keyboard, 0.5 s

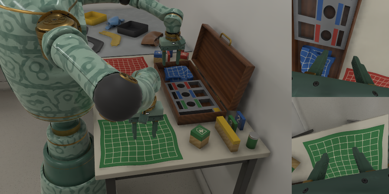R 4 615 682, -1 100 0, -99 -1 -16, 55. L 127 576 1148, 1 100 1, -98 1 -18, 55. Base. Camera 1537, 1 56 83, 100 -1 0

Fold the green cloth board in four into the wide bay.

R> a2 f14 s2 x2 L> a50 f14 s81 x1
